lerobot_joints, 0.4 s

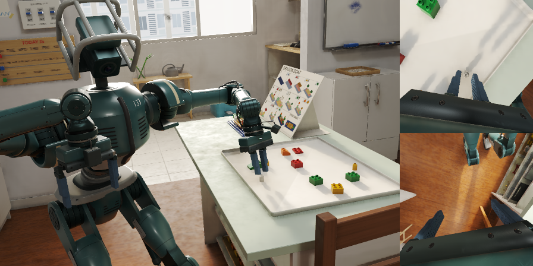R joints 121 62 -97 124 -66 99 -117, 343 -237 182, 0 0 -100, 0 100 0, 110. L joints 63 83 -63 126 -100 81 36, 388 340 47, 24 -3 -97, -12 -99 0, 25. Torso joints 260. Base. Camera 1091 -579 558, -70 65 -31, 69 72 -7
{"right_j1.pos": 121.0, "right_j2.pos": 61.6, "right_j3.pos": -97.1, "right_j4.pos": 123.9, "right_j5.pos": -66.5, "right_j6.pos": 98.5, "right_j7.pos": -116.8, "right_grip.pos": 100, "left_j1.pos": 62.8, "left_j2.pos": 83.0, "left_j3.pos": -62.5, "left_j4.pos": 126.2, "left_j5.pos": -100.2, "left_j6.pos": 80.8, "left_j7.pos": 35.9, "left_grip.pos": 22, "t1.pos": 259.5, "forward.pos": 0.0, "left.pos": 0.0, "turn_left.pos": 0.0}

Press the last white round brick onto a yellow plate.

{"right_j1.pos": 121.0, "right_j2.pos": 61.6, "right_j3.pos": -97.1, "right_j4.pos": 123.9, "right_j5.pos": -66.5, "right_j6.pos": 98.5, "right_j7.pos": -116.9, "right_grip.pos": 100, "left_j1.pos": 60.4, "left_j2.pos": 82.8, "left_j3.pos": -64.2, "left_j4.pos": 126.2, "left_j5.pos": -103.3, "left_j6.pos": 77.8, "left_j7.pos": 36.3, "left_grip.pos": 22, "t1.pos": 259.6, "forward.pos": -0.1, "left.pos": 0.0, "turn_left.pos": 0.0}
